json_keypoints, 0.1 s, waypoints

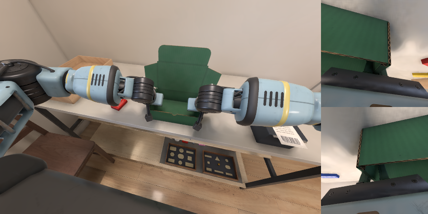R 589 -85 39, 57 -6 -82, -3 100 -9, 20. L 590 137 31, 56 2 -83, -2 100 1, 9. Base. Camera 221 17 427, 65 15 -74, 22 -98 0
{"right": {"points": [521.0, -78.3, 137.0, 589.8, -105.4, 40.3, 588.6, -65.3, 36.7]}, "left": {"points": [522.4, 134.9, 130.1, 589.7, 151.3, 31.1, 590.3, 122.3, 30.9]}, "base": [0.0, 0.0, 0.000]}

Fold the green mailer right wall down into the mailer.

{"right": {"points": [522.3, -77.6, 133.6, 590.0, -106.1, 37.1, 589.5, -71.8, 32.8]}, "left": {"points": [523.2, 135.6, 130.6, 590.1, 148.0, 31.2, 590.5, 127.8, 31.1]}, "base": [0.0, 0.5, 0.000]}
